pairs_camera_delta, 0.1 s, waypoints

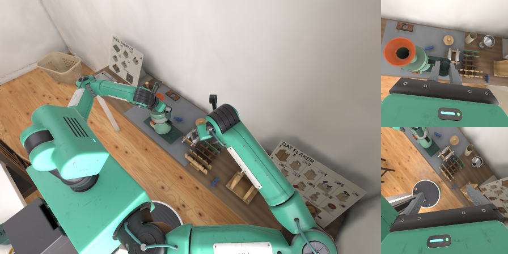R 69 31 736, -9 25 96, 95 -25 16, 110. L -130 -106 1054, 42 15 90, 71 57 -42, 23. Base. Camera 1158, -1 -58 -81

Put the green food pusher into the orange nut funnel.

R: position x=+0 y=+0 z=+0 rotation rx=+0.5 ry=-0.1 rz=+0.1 | L: position x=-41 y=-87 z=-8 rotation rx=+0.3 ry=-3.8 rz=-4.7 grip=-23 | base forward=+0 left=-1 turn_left=+0.0
